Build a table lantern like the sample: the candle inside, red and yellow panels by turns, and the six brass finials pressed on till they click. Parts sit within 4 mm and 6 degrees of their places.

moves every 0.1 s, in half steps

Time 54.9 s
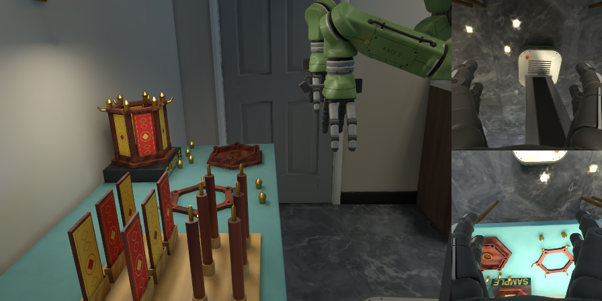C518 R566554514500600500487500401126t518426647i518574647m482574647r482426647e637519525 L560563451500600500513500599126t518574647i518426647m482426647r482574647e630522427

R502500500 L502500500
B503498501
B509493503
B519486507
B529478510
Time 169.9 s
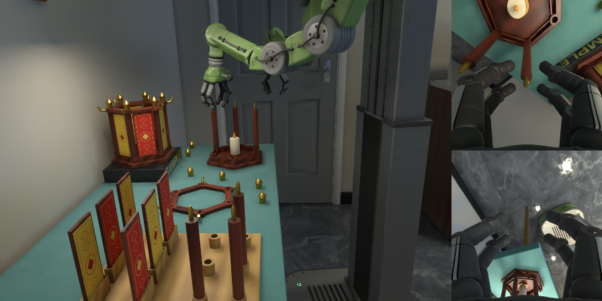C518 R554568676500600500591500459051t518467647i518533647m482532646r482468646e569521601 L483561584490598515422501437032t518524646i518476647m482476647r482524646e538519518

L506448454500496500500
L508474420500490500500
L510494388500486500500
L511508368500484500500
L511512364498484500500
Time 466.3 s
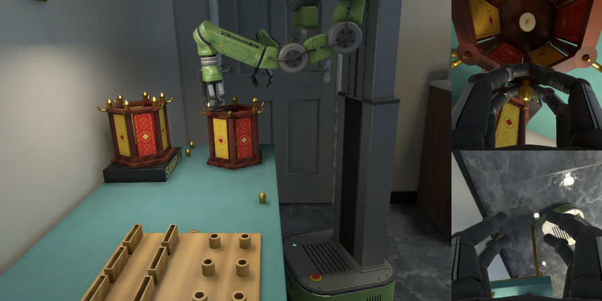C518 R545568746500600500596500473051t518467647i518533647m482532646r482468646e571525675 L482562567503600501540500408000t518508639i518497638m482486646r482513646e554522555

Lt500504502i500496503m500517493r500484493
Lt500510504i500488506m500507497r500494497
Lt500511505i500484507m500503499r500497499
Lt500492497i500510495m500526487r500474487
Lt500470481i500538470m500547465r500454465
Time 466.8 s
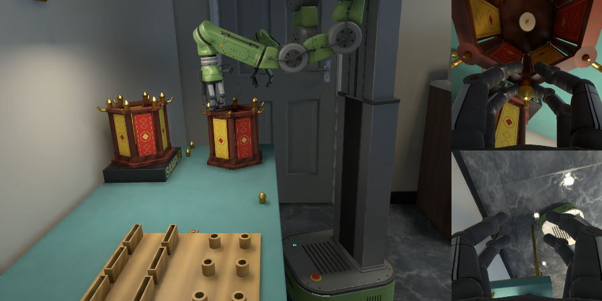C518 R545568746500600500596500473051t518467647i518533647m482532646r482468646e571525675 L482562567503600501540500408003t518511641i518493641m482486646r482513646e554522555

Lt500459468i500550449m500556444r500445444
Lt500470475i500538461m500555445r500446445
Lt500476482i500532472m500551455r500450456
Lt500481487i500526480m500546465r500455465
Lt500487491i500519487m500540473r500460473
Lt500492495i500512493m500533480r500467480
Lt500498499i500504499m500525487r500475488
Lt500504502i500496503m500517493r500484493
Lt500510505i500488507m500507498r500494498
Lt500511505i500485507m500503499r500497499
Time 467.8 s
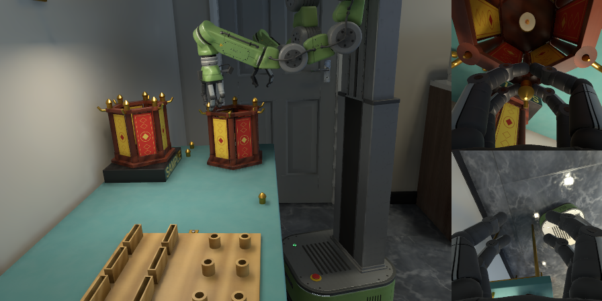C518 R545568746500600500596500473051t518467647i518533647m482532646r482468646e571525675 L482562567503600501540500408002t518512641i518494641m482485646r482514646e554522555

Lt500496499i500505498m500521491r500480491
Lt500473484i500535475m500544470r500457470
Lt500458468i500550449m500556444r500445445
Lt500469475i500539460m500555445
Lt500475481i500532471m500551455r500450455
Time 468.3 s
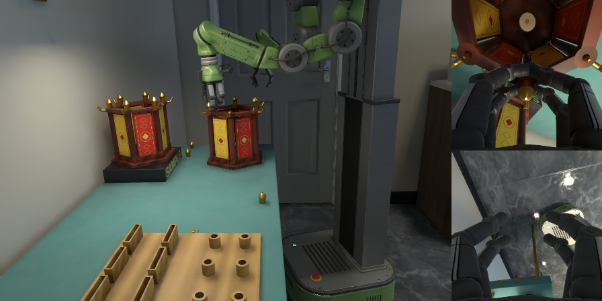C518 R545568746500600500596500473051t518467647i518533647m482532646r482468646e571525675 L482562567503600501540500408000t519507639i518498638m482486646r482513645e554522555

Lt501481487i500526480m500546465r500454465
Lt501486491i500520487m500540473r500460473
Lt500492495i500512493m500533481r500467481
Lt500498498i500504498m500525487r500475487
Lt500504502i500496503m500517493r500484493
Lt500510504i500488506m500507497r500493497
Lt500511505i500485507m500503499r500497499
Lt500496499i500505498m500521491r500480491
Lt500473484i500534475m500544469r500457470
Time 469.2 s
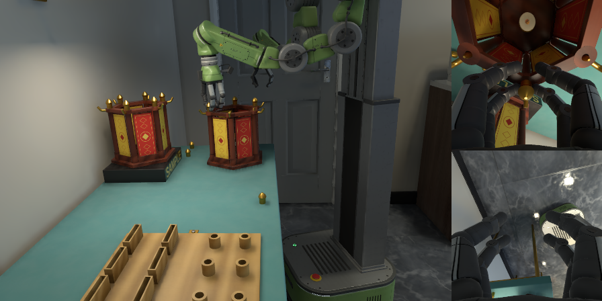C518 R545568746500600500596500473051t518467647i518533647m482532646r482468646e571525675 L482562567503600501540500408014t518517643i518487644m482485646r482514646e554522555

Lt500458468i500550449m500556444r500445444
Lt500469475i500539460m500555445r500446445
Lt500475481i500532472m500551455r500450455
Lt500481487i500526481m500546465r500455465
L502498498t500486491i500520487m500540473r500461473
L502502498t500492495i500512493m500534481r500467481
L502504498t500495496i500509495m500530483r500470483
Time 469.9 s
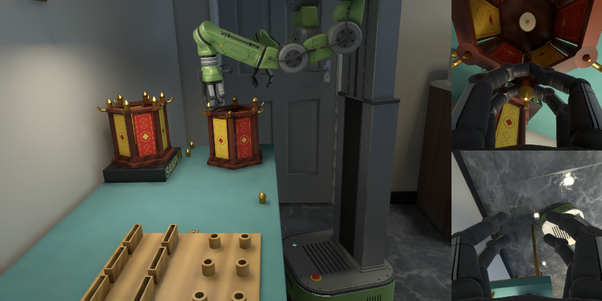C518 R545568746500600500596500473051t518467647i518533647m482532646r482468646e571525675 L482562567502600501540500408000t518507639i518497638m482486646r482513645e554522555

L502504498t500505501i500496502m500517492r500484492
L502500498t500518505i500478508m500498499r500502499
Lt500523506i500471509m500490501r500511501
Lt500517505i500477507m500489501r500511501
Lt500506502i500489502m500490501r500510501
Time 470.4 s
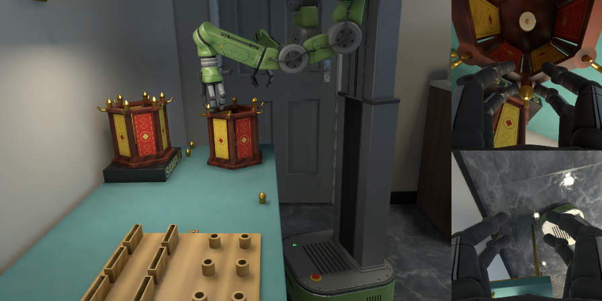C518 R545568745500600500596500473051t518467647i518533647m482532646r482468646e571525675 L482562567502600501540500408040t518529645i518474647m482479646r482521646e554522555

Lt500499501i500498500m500496500r500504500
Lt500497501i500501500m500499500r500501500
Li500502500m500501500r500499500
Lt500498500i500503500
Lt500498500m500501500
Li500502500
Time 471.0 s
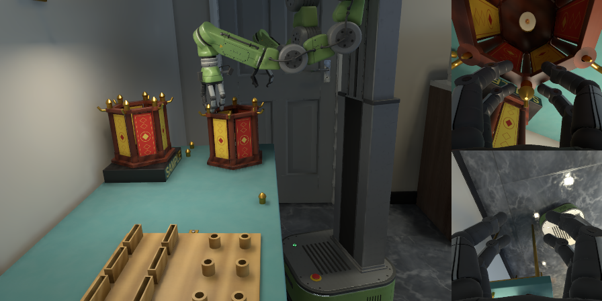C518 R545568745500600500596500473051t518467647i518533647m482532646r482468646e571525675 L482563567502600501540500408036t518526646i518474647m482476647r482524646e554522555

L502492498
L502476498t500499500i500501500
L503458495i500501500
L506444489
L516448471500500502500t500499500i500501500
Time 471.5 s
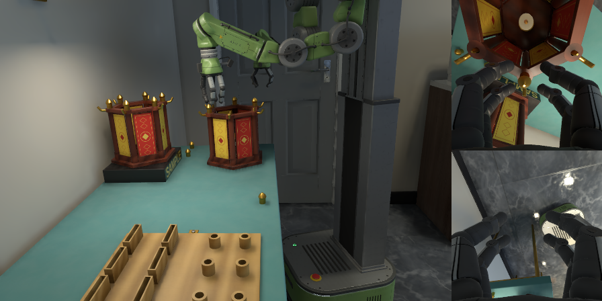C518 R545568746500600500596500473051t518467647i518533647m482532646r482468646e571525675 L483553565502600501540500408034t518525646i518475647m482476647r482524646e553517555

L530470443
L544494415498502502500
L552508394498502502500
L556514385500502502500
L559518383
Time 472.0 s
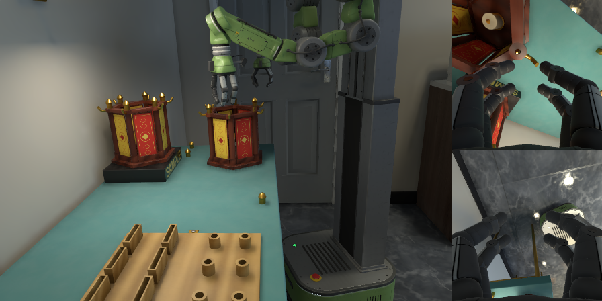C518 R546568745500600500596500473051t518467647i518533647m482532646r482468646e571525675 L494553541500600501539501408033t518524646i518476647m482476647r482524646e565517547

L556530387498502500500
L552550394498502498500
L547566399
L542576402
L540580404498498498500
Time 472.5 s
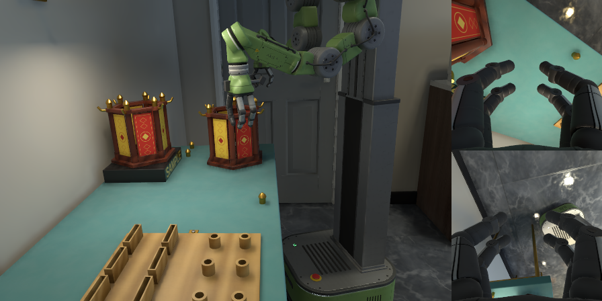C518 R545568746500600500596500473051t518467647i518533647m482532646r482468646e571525675 L507568515501600501538500408033t518524646i518476647m482476647r482524646e575526540

L538584406
L537584410500498498500
L539584410
L540580406
L540572402498498500500
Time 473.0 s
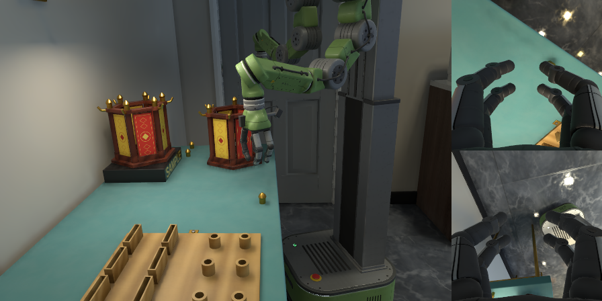C518 R545568745500600500596500473051t518467647i518533647m482532646r482468646e571525675 L516590491503600502539501408033t518524646i518476647m482476647r482524646e577535535

L536566413
L527562440
L515552466498500500500
L507530487
L502512498
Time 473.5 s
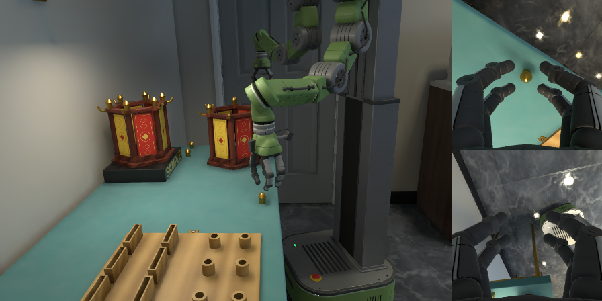C518 R545568745500600500596500473051t518467647i518533647m482532646r482468646e571525675 L521602480503600502540500408033t518524646i518476647m482476647r482524646e577537530

Le496460497
hold
Le497460495
hold
L502504498
L502512498
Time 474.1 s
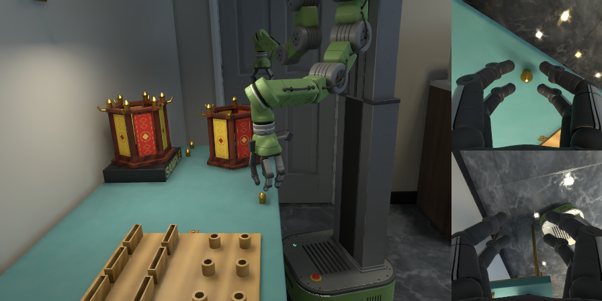C518 R545568745500600500596500473051t518467647i518533647m482532646r482468646e571525675 L521603480503600501540500408033t518524646i518476647m482476647r482524646e577538530

L502526498
L502542498502498500500
L504548499
L502540498
L502526500
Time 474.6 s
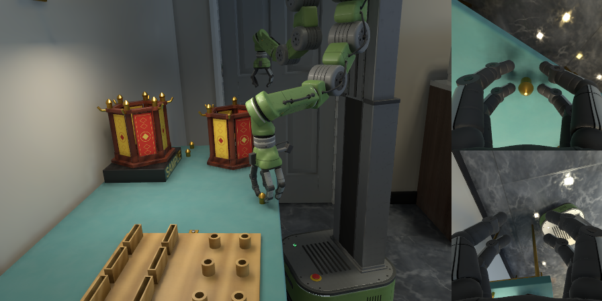C518 R545568745500600500596500473051t518467647i518533647m482532646r482468646e571525675 L521613480504600502541501409033t518524646i518476647m482476647r482524646e576539529

hold
hold
hold
Lt500496500i500505500m500505500r500496500
hold
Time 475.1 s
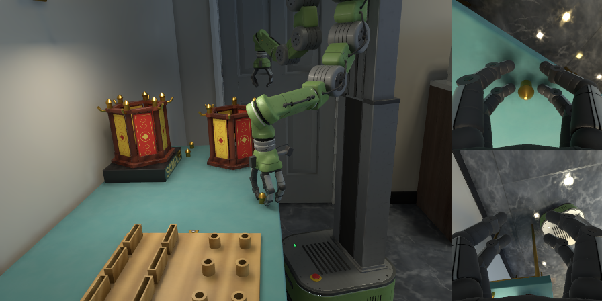C518 R545568745500600500596500473051t518467647i518533647m482532646r482468646e571525675 L521614480503600502541500409031t518523646i518476647m482476647r482524646e576540529

Lt500496500i500505500m500505500r500496500
Lt500496500i500505500m500505500r500496500
Lt500496500i500505500m500505500r500496500
Lt500496500i500505500m500505500r500496500
Lt500496500i500505500m500505500r500496500
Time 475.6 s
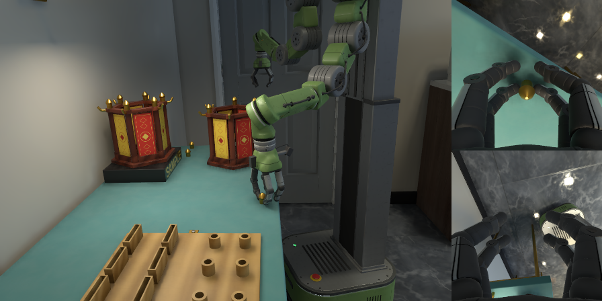C518 R545568745500600500596500473051t518467647i518533647m482532646r482468646e571525675 L521614480503600502541500409017t518517646i518484647m482484647r482518646e576540529

Lt500496500i500505500m500501500r500495500
Lt500496501i500505500r500501500
Lt500496501i500505500r500501500
Lt500496501i500505500
Lt500494500i500505500
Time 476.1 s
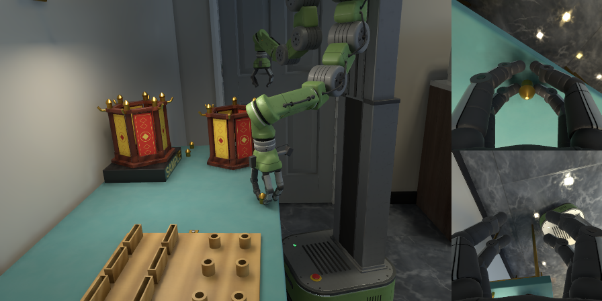C518 R545568745500600500596500473051t518467647i518533647m482532646r482468646e571525675 L521614480503600502541500409004t518511647i518491647m482484647r482518647e576540529

Lt500494500i500505500
Lt500497498i500503498m500505498r500495498
Lt500495497i500508496m500510497r500490497
Lt500495496i500508495m500510496r500489496
L502490498t500498499i500503499m500505499r500495499
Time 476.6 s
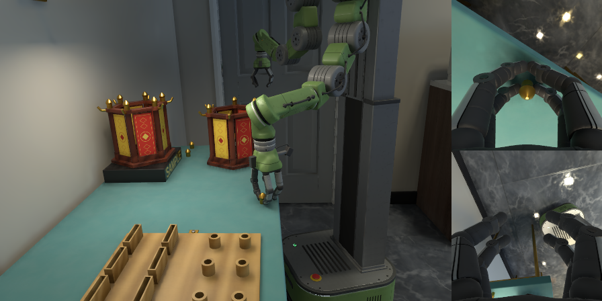C518 R545568745500600500596500473051t518467647i518533647m482532646r482468646e571525675 L521614480503600502541500409000t518506646i518494646m482486646r482516646e576540529

L502474498
L502460498i500503499
L502454500m500505498r500495498
L502462500
L500478500
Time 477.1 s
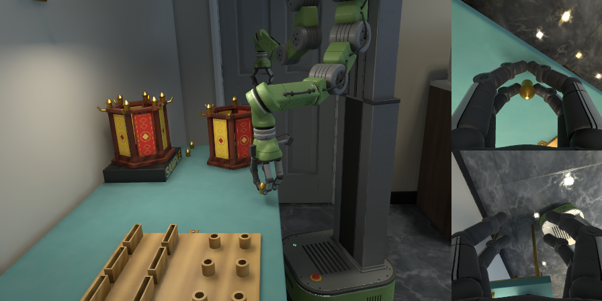C518 R545568745500600500596500473051t518467647i518533647m482532646r482468646e571525675 L521605480503600502541500409000t518507646i518494646m482485647r482517647e577538530

hold
hold
L502500498
L502492500
L501476504500502500500
